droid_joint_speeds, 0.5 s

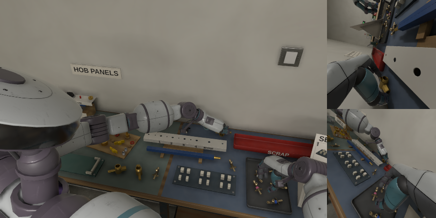R joints 62 64 -54 98 90 -48 -23, 700 -322 102, 3 12 -99, 70 70 11, 39, tips 21 28 153, 30 88 154, 6 88 155. L joints 74 18 -64 56 88 -31 -87, 962 -12 33, 66 -7 -74, -3 99 -12, 38, tips 21 -18 153, 21 -98 155, 8 -54 92. Torso joints 527. Base. Camera -62 -386 954, 66 47 -59, 56 -83 -3

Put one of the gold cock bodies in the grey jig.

[0.00, 0.00, 0.00, 0.00, 0.00, 0.00, 0.00, 0.67, 0.000, 0.000, 0.000, 0.000, 0.000, 0.000, 0.000, 0.000, 0.000, -0.03, -0.03, 0.02, -0.05, 0.03, 0.01, -0.07, 0.68, 0.000, 0.000, 0.000, 0.000, 0.000, 0.000, 0.000, 0.000, 0.000, 0.000, 0.000, 0.000, 0.000]
